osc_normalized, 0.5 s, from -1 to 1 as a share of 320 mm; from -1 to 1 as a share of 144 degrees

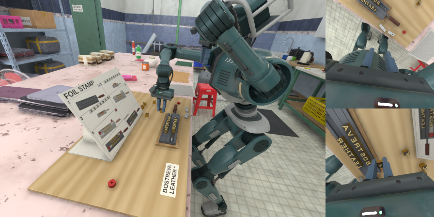R 412 24 94, 1 1 -100, 90 -43 0, 17. L 208 -26 348, 0 -1 -100, 7 -100 1, 32. Base. Camera 478 714 480, -9 -87 -48, -100 7 6

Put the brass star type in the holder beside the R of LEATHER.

[-0.140, 0.329, -0.006, 0.043, -0.016, 0.063, 0.84, 0.000, 0.000, 0.000, 0.000, 0.000, 0.000, 0.42, 0.000, 0.000, 0.000]
